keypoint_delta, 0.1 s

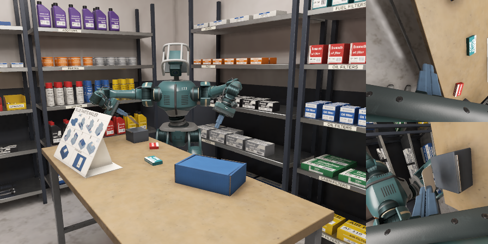R -373 318 1825, 74 54 40, -44 84 -32, 0. L 179 340 1537, -42 88 -22, -90 -44 -2, 0. Base. Camera 1303, 0 20 98, 100 1 0

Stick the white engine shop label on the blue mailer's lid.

R501500499497504499501496502 L500500500496498500504502500 B500500500
